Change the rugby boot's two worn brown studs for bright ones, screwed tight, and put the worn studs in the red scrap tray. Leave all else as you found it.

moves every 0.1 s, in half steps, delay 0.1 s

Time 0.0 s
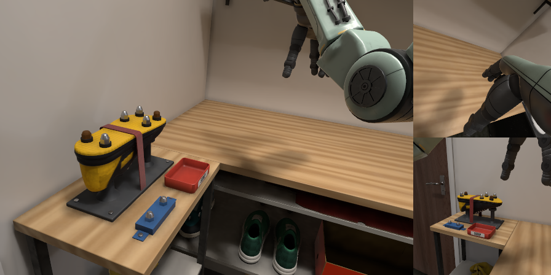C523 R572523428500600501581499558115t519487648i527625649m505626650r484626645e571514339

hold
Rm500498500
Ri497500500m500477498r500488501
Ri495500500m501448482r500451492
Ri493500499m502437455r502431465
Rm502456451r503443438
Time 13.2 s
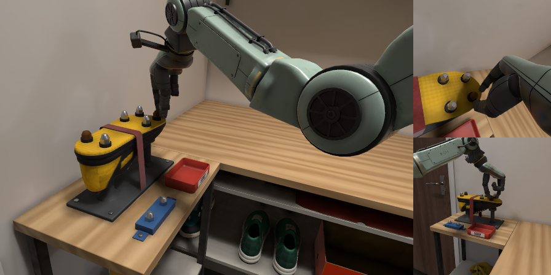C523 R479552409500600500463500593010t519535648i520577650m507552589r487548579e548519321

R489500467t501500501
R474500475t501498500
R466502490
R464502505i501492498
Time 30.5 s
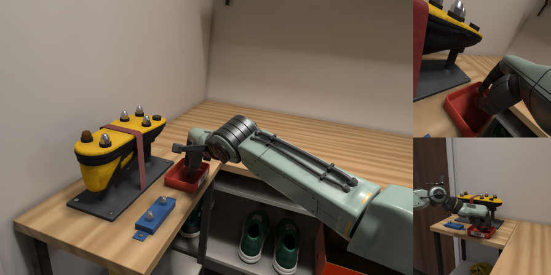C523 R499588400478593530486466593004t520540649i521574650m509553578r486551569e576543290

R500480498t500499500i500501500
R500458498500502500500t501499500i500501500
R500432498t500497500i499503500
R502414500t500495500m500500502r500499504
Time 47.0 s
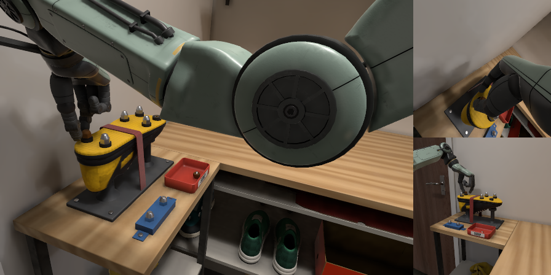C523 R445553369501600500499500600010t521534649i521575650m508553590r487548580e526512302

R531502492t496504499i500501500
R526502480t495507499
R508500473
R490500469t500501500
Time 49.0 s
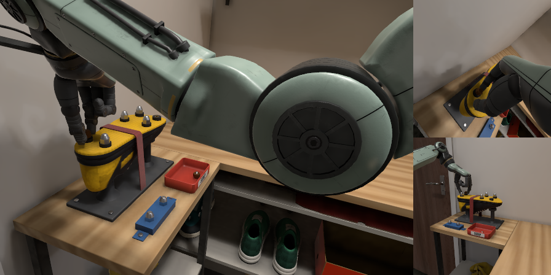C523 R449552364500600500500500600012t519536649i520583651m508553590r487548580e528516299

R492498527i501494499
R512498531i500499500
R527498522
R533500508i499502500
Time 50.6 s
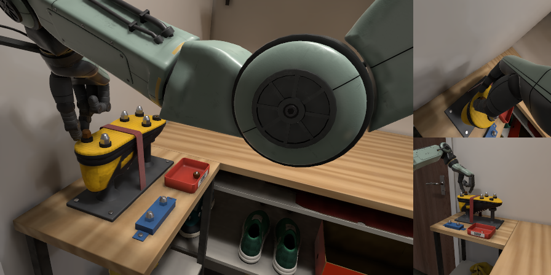C523 R445552369501600500499500600010t520534649i521575650m508553590r487548580e526512302

R533502493
R528502482t496507499
R514500484
R503500492t500501500
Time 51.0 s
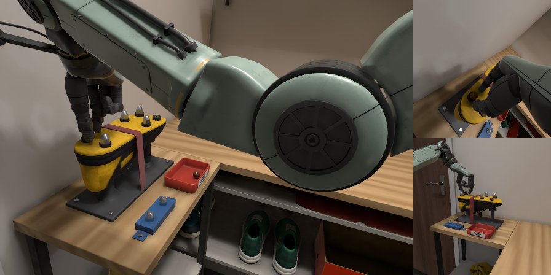C523 R452552368500600500499500600010t519535649i521576650m508553590r487548580e531518300

Rt501499500
hold
R500500498
R494500489
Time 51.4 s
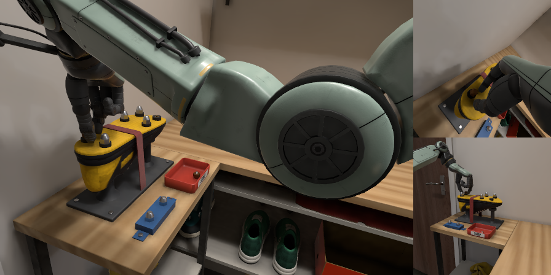C523 R452552367500600500499500600009t519536648i521576650m508553590r487548580e531518300

R485500476
R475500479
R467500492
R465500509
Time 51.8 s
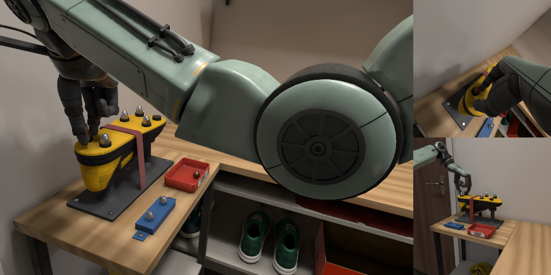C523 R450552364501600500500500600012t519536648i520582651m508553590r487548580e529517298

R475502522i501492498
R494500529i501493499
R512498531i500499500
R527498522
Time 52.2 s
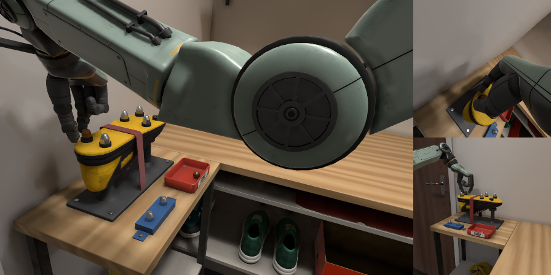C523 R445553368501600500499500600009t519536648i521575650m508553590r487548580e525512301

R533498508i499502500
R533500491t496505499
R526502482
R500500486t498505499
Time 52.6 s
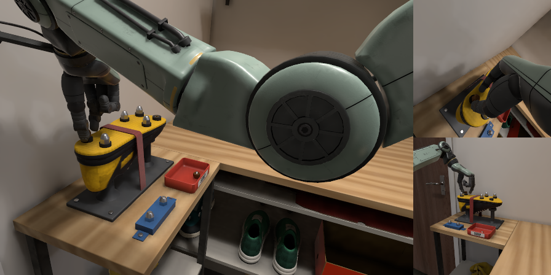C523 R449552369500600500499500600014t522531649i521576650m508553590r487548580e529516301

R475502491t500501500
R473502496
Rt501499500
R500498500
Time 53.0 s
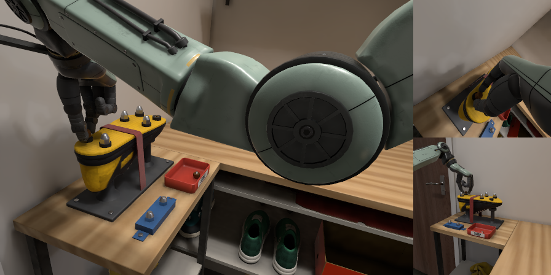C523 R448553367501600500499500600009t519536648i521577650m508553590r487548580e528515300

hold
hold
hold
hold
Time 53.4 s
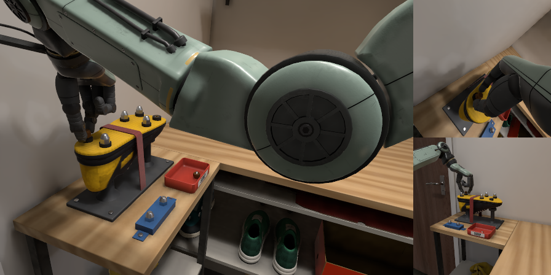C523 R448552367500600500499500600010t520536648i521577650m508553590r487548580e528515300

R498500500
hold
hold
hold
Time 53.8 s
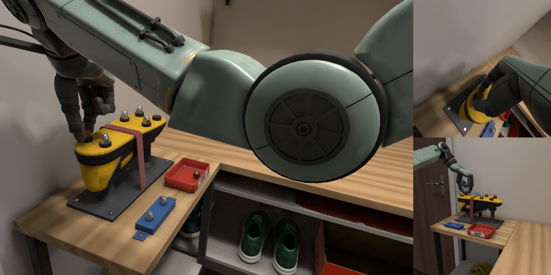C523 R448552367500600500499500600010t520536648i521577650m508553590r487548580e527515300

Rt500502500i500498500
R502500500500498500500t500504500i501496500
hold
R500500500500498500500t499504500i500496500
Rt500503500i500501500
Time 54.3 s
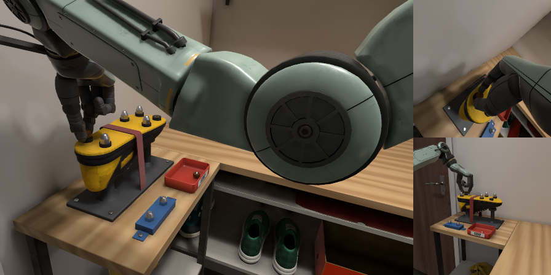C523 R448552367500600500498500600005t520539648i521574650m508553590r487548580e528515300

R500500500500492500500t500499500i499500500
R500500500500466500500t501503499i501495499m500500499r500500499
R500500500500440502500t501508497i502489497m500499496r500500496
R502500500500430502500t501512497i502487496
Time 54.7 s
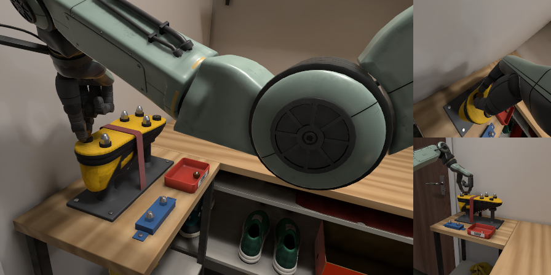C523 R447552367501600500486500599004t520540648i521574650m508553590r487548580e530518300

R502500500500430500500m500500496r500500496
R502500500500430500500m500500496r500500497
R500500500498430502500m500500496r500500497
R500500502498430502500m500500496r500501497
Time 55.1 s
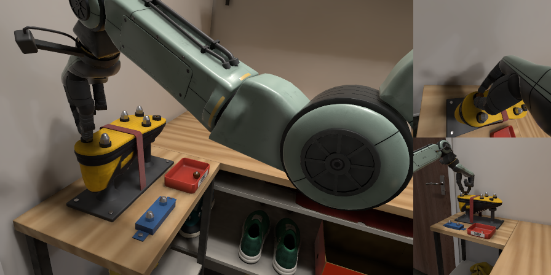C523 R448552367501600501437500577002t520541648i521572650m508552584r487548574e539523303

R502498502498434502500m500500496r500501497
R502496502498460500500
R500496502498488500500m500500496r500501497
R500494500
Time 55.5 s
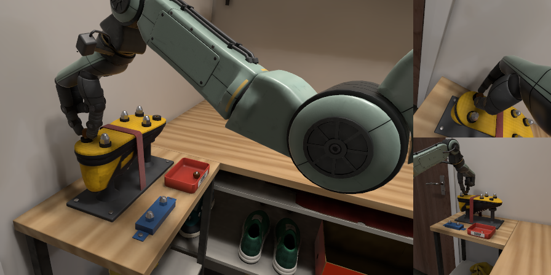C523 R448552367500600500409500542002t519541648i521572650m508552580r487549571e542522308

R500488500
R500482500m500502498r500502498
R500478500500500500500
R500472500
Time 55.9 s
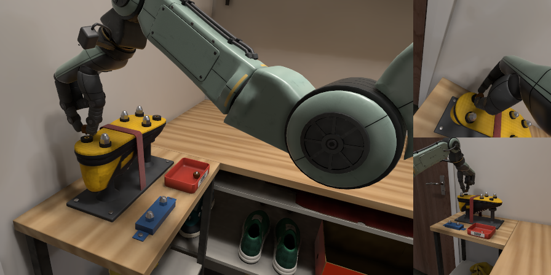C523 R448550367500600500409500542002t519541648i521572650m508553576r487551568e541522309

R500472500
R500482500
hold
hold
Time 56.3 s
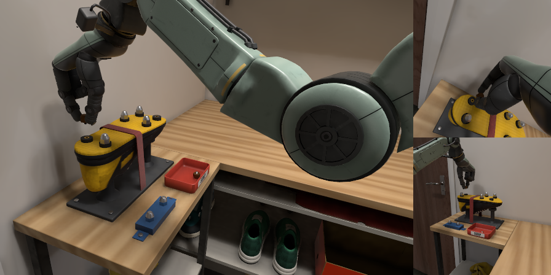C523 R448544367500600500409500542003t519541648i521572650m508555575r487552567e540520310

Rt503511497
R502498502
R513492508
R528484516500502502500
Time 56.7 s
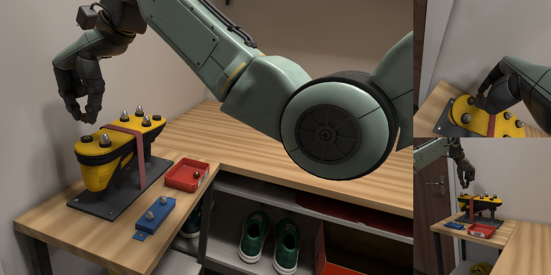C523 R448544367500600500409500542003t520541648i521572650m508555575r487552567e540520310

R552486527505516509500
R574494536512530514500
R587498543514534516500
R591500546512532516500
